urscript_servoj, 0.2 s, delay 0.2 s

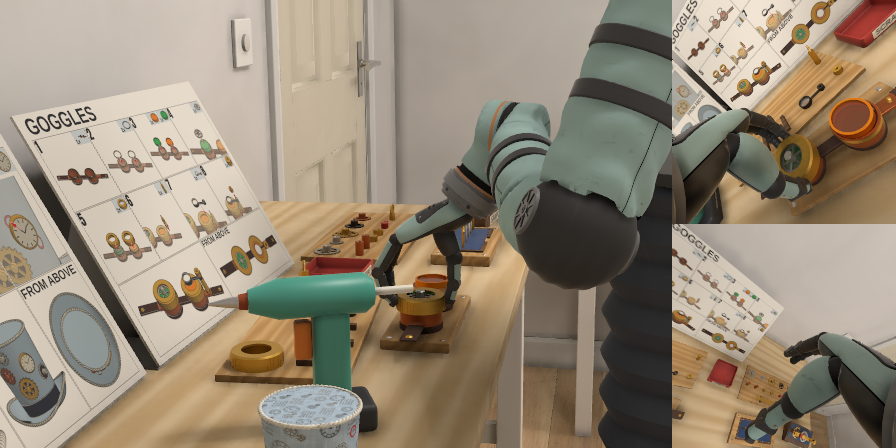R joints 123 43 -92 116 -124 89 -105, 405 1 406, 0 0 -100, 100 0 0, 81, tips 13 -10 103, 18 89 104, 3 90 105. L joints 8 30 -47 121 28 -119 120, 334 173 51, 0 0 -100, -88 -48 0, 48, tips 12 -9 104, 20 -70 105, 5 -69 105. Torso joints 363. Camera -214 1082 374, 57 -79 -22, -81 -58 -3
servoj([2.1437, 0.7530, -1.6100, 2.0274, -2.1701, 1.5500, -1.8265]) # right
rq_move(0) # right
set_thumb([0.013, -0.010, 0.103]) # right
set_index([0.018, 0.089, 0.104]) # right
set_middle([0.003, 0.090, 0.105]) # right
servoj([0.1391, 0.5158, -0.8141, 2.1154, 0.4896, -2.0810, 2.0936]) # left
rq_move(102) # left
set_thumb([0.012, -0.009, 0.104]) # left
set_index([0.020, -0.070, 0.105]) # left
set_middle([0.005, -0.069, 0.105]) # left
set_torso([0.363])

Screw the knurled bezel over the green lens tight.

servoj([2.1436, 0.7558, -1.6097, 2.0284, -2.1695, 1.5496, -1.8276]) # right
servoj([0.3813, 0.9705, -1.0876, 2.1787, 0.5011, -1.2430, 1.4346]) # left
rq_move(148) # left
set_thumb([0.014, -0.022, 0.103]) # left
set_index([0.020, -0.062, 0.105]) # left
set_middle([0.005, -0.064, 0.104]) # left
